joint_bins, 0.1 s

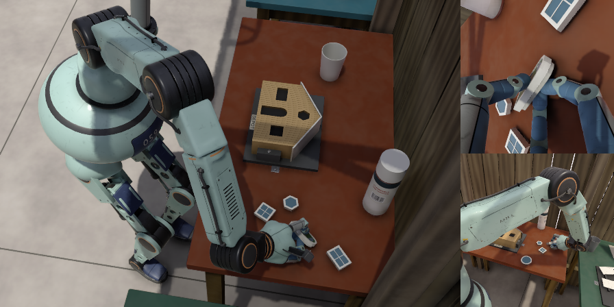R joints 28 52 88 66 62 37, 539 -95 825, 31 70 -64, -26 -59 -76, 10, tips 0 -18 146, 7 8 143, -7 8 144. Torso joints 259. Base. Camera 671 -666 1968, -28 50 -82, 87 49 0

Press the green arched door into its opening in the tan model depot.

128 128 128 128 128 128 0 128 124 130 131 131 130 125 131 130 128 128 128 128
